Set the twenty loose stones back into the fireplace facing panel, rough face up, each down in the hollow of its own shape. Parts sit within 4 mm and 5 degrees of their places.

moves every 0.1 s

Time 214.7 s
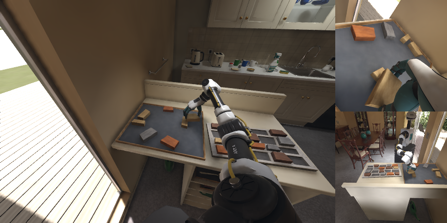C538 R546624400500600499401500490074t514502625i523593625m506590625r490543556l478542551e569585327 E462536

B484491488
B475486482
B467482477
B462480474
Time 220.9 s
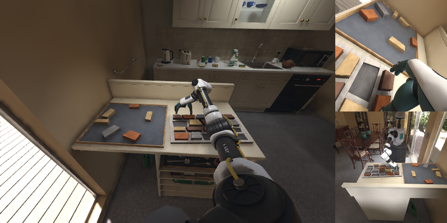C538 R532624411500600500401500514091t515494624i523600625m506600625r490540566l478539560e558588331 E462536

B532498528
B539498534
B544498538
B548498542
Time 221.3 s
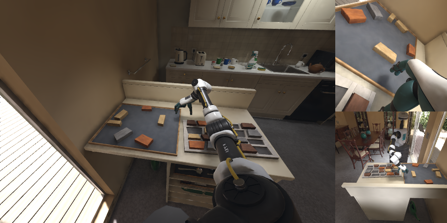C538 R532624410500600500401500515091t515494624i523600625m506600625r490540566l478539560e560588328 E462536

B550498544
R499498498 B550498544
B549498543
B547498542
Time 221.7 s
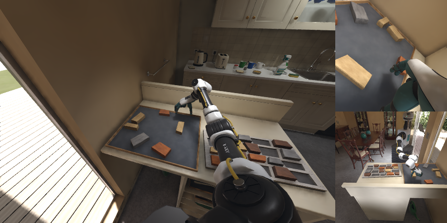C538 R532624410500600500401500514091t515494624i523600625m506600625r490540566l478539560e560588328 E462536

B543498538
B537498533
B531498527
B524498521
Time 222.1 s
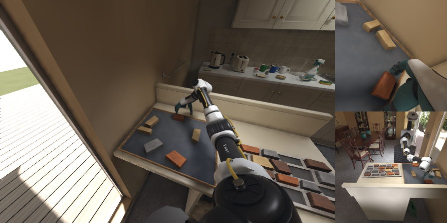C538 R533624409500600500401500514091t515494624i523600625m506600625r490540566l478539560e560588328 E462536

B516499514
hold
hold
hold
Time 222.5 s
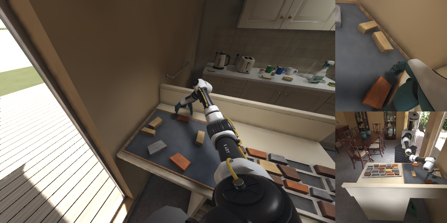C538 R533624409500600500401500514091t515494624i523600625m506600625r490540566l478539560e559588330 E462536

hold
hold
hold
hold
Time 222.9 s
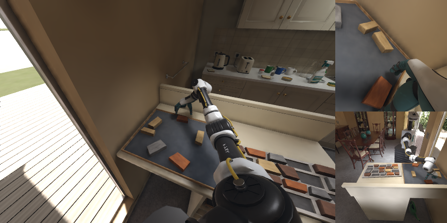C538 R532624410500600500401500514091t515494624i523600625m506600625r490540566l478539560e557588331 E462536

hold
hold
R499504498
R497511499
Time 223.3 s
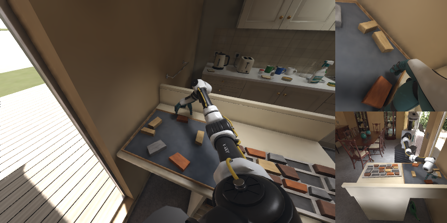C538 R532626410500600500401500514091t515494624i523600625m506600625r490540566l478539560e557588331 E462536

R496516499
R497517499500501500500
R498517499
R500517498
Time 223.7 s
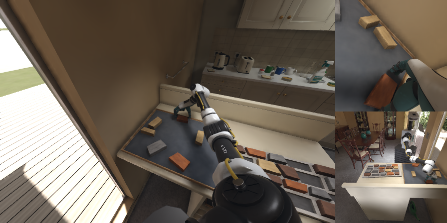C538 R531633411500600500401500515091t515494624i523600625m506600625r490540566l478539560e555590331 E462536

R500513498
R500510497
R499504498
R500501498
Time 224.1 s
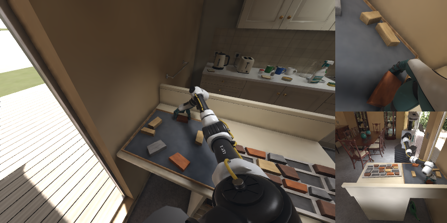C538 R531637411500600500401500515091t515494624i523600625m506600625r490540566l478539560e554591330 E462536

hold
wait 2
Rt500512500i500488500m500488500
hold
Rt500510500i500489500m500488500
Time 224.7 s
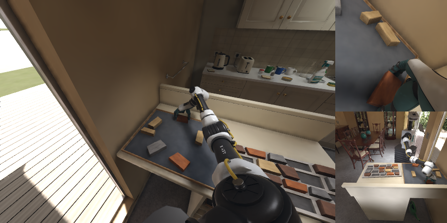C538 R531638411500600500401500515076t515501625i523593625m506591625r490540566l478539560e554591331 E462536

Rt500499500i500499500m501500500
Rt501517501i500492501m500494499r500500499l501500499
Rt502536498i499484501m500486498r500500497l501500497
Rt503550492i499476499m499478496
Rr500500497
